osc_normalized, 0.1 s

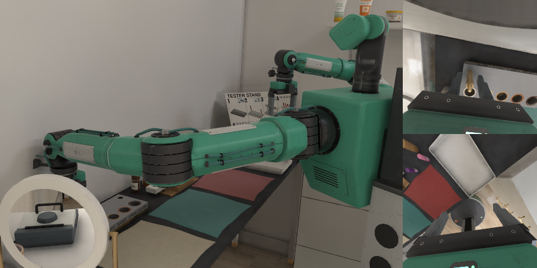R 486 -122 266, 0 0 -100, 0 -100 0, 110. L 404 768 65, 0 0 -100, 48 -88 0, 36. Base. Camera -581 1009 567, 79 -55 -26, -56 -83 3

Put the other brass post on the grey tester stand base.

[0.000, 0.000, 0.000, 0.000, 0.000, 0.000, -1.00, 0.000, 0.000, 0.050, 0.000, 0.000, 0.000, 0.34, 0.000, 0.000, 0.000]
